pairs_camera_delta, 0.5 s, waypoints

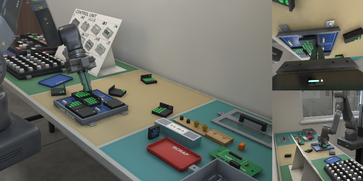R -189 -9 1192, 30 95 -3, 75 -22 63, 3. Base. Camera 1327, 5 -92 -38

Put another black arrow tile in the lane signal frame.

position x=-1 y=+7 z=+3 rotation rx=-0.2 ry=+0.0 rz=+0.1 grip=+39 | base forward=+0 left=+0 turn_left=+0.0
